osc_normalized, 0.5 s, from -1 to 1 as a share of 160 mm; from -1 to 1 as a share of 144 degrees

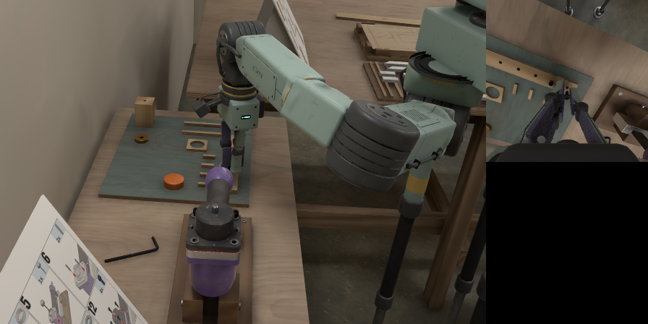R 547 -150 69, 0 -1 -100, -1 100 -1, 9. Camera 898 758 666, -32 -79 -52, -94 34 6

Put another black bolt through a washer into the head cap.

[0.058, 0.150, 0.627, 0.002, -0.001, -0.042, 1.00]
